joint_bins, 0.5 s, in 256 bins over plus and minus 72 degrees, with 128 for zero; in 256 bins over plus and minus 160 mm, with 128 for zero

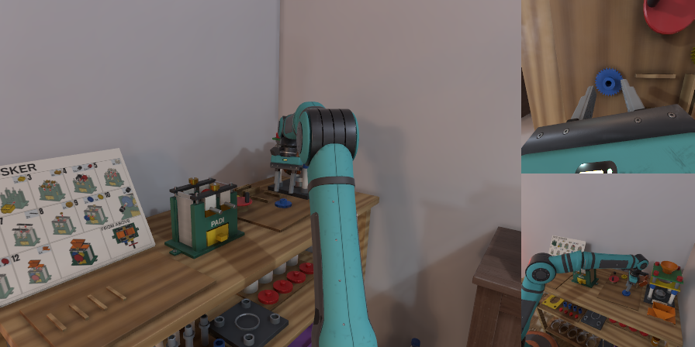R joints 43 24 77 7 92 27, 649 -519 71, -8 23 -97, 95 33 0, 46. Base. Camera -149 453 464, 66 -70 -26, -73 -69 0

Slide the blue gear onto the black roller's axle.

128 129 132 128 124 127 106 128 128 128
